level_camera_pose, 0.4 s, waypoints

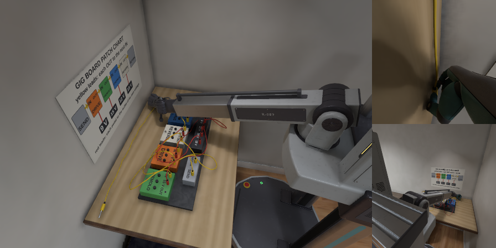R -188 890 1041, 27 59 76, -94 -1 35, 0, tips 17 37 103, 19 61 104, 7 33 81, -8 30 73, -17 31 65. Base. Camera 902, -1 72 69, 100 1 0
R453723510527559576406499535000t500500500i500500500m500500500r500500500l500500500 B500500500

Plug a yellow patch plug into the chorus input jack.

R453722510528560575406500535000t502510494i502489494m500498494r500498494l501499495
